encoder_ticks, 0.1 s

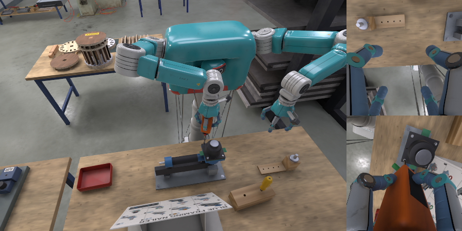R joints 108 39 -92 106 108 -73 108, 385 -60 351, 1 -1 -100, 91 -41 1, 35, tips 0 -24 122, 24 0 122, 0 25 122, -24 0 122. L joints 91 68 -86 119 -81 78 23, 393 240 323, 0 0 -100, 71 -71 0, 85, tips 0 50 124, 49 0 123, 0 -49 123, -49 0 123. Torso joints 585. Base. Camera 895 -209 962, -68 1 -73, 7 100 -5
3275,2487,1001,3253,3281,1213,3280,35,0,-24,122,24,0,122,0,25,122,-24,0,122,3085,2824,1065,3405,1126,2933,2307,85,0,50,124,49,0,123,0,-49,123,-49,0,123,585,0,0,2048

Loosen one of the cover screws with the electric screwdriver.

3268,2484,995,3253,3276,1218,3279,20,0,7,101,-18,2,89,0,-18,87,18,2,90,3085,2823,1065,3403,1127,2933,2306,86,0,50,124,50,0,123,0,-50,123,-50,0,123,585,0,0,2048
